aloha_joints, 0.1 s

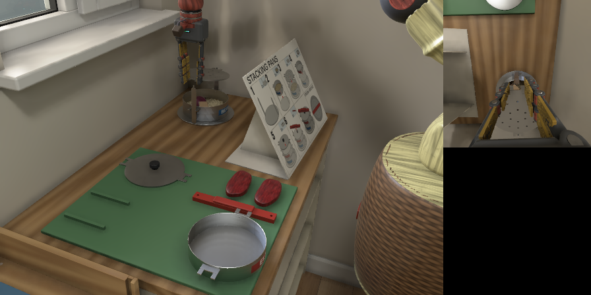R joints 9 52 -1 67 -2 61 74, 793 -129 171, 1 -4 -100, 99 14 1, 35. Torso joints 229. Base. Camera 119 877 626, 42 -75 -51, -87 -50 2
[0.156, 0.905, -0.025, 1.170, -0.039, 1.064, 1.289, 0.26, 0.229, 0.000, 0.000, 0.000]

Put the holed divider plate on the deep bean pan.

[0.155, 0.915, -0.010, 1.177, -0.044, 1.031, 1.294, 0.00, 0.229, 0.000, 0.000, 0.000]
